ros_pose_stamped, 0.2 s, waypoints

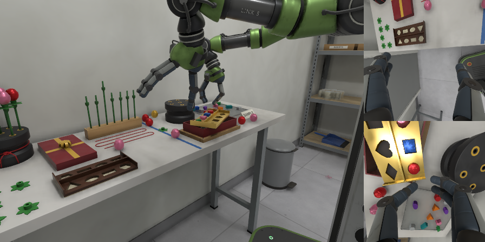R 480 -99 104, 14 5 -99, 99 7 14, 25, tips 0 -22 145, 12 20 146, -12 21 147. L 391 352 210, 38 23 -90, -41 -83 -38, 126, tips 0 75 145, 12 -74 147, -12 -74 147. Base. Camera 63 819 334, 50 -81 -31, -85 -52 -1
right_pose: {position: {x: 0.4802, y: -0.0990, z: 0.1044}, orientation: {x: 0.677, y: 0.732, z: 0.067, w: 0.032}}
right_gripper: {position: 0.0254}
right_thumb: {thumb_x: 0.0000, thumb_y: -0.0219, thumb_z: 0.1451}
right_index: {index_x: 0.0115, index_y: 0.0204, index_z: 0.1464}
right_middle: {middle_x: -0.0115, middle_y: 0.0210, middle_z: 0.1469}
left_pose: {position: {x: 0.3908, y: 0.3519, z: 0.2104}, orientation: {x: -0.942, y: 0.246, z: -0.161, w: 0.162}}
left_gripper: {position: 0.1261}
left_thumb: {thumb_x: 0.0000, thumb_y: 0.0752, thumb_z: 0.1454}
left_index: {index_x: 0.0115, index_y: -0.0741, index_z: 0.1465}
left_middle: {middle_x: -0.0115, middle_y: -0.0741, middle_z: 0.1465}
base: {forward: 0.0000, left: 0.0000, turn_left: 0.000}

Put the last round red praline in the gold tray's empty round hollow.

right_pose: {position: {x: 0.4929, y: -0.1203, z: 0.1046}, orientation: {x: 0.855, y: 0.518, z: 0.004, w: -0.008}}
right_gripper: {position: 0.0256}
right_thumb: {thumb_x: 0.0000, thumb_y: -0.0211, thumb_z: 0.1450}
right_index: {index_x: 0.0115, index_y: 0.0205, index_z: 0.1463}
right_middle: {middle_x: -0.0115, middle_y: 0.0211, middle_z: 0.1469}
left_pose: {position: {x: 0.3905, y: 0.3519, z: 0.2100}, orientation: {x: -0.941, y: 0.249, z: -0.164, w: 0.162}}
base: {forward: 0.0000, left: 0.0006, turn_left: 0.000}
